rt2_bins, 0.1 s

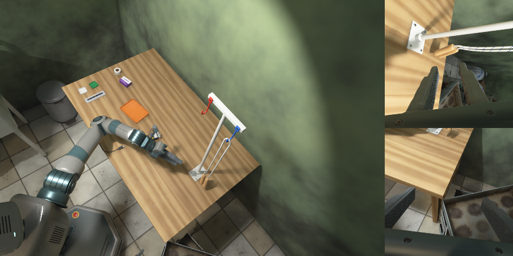R 552 21 186, 33 68 -66, 90 -43 0, 128. L 549 505 205, 85 -10 -52, 51 -8 86, 40. Camera 564 32 1423, 2 50 -87, 97 20 13

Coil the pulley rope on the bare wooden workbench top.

0 128 128 128 128 128 128 0 135 128 119 150 126 117 175
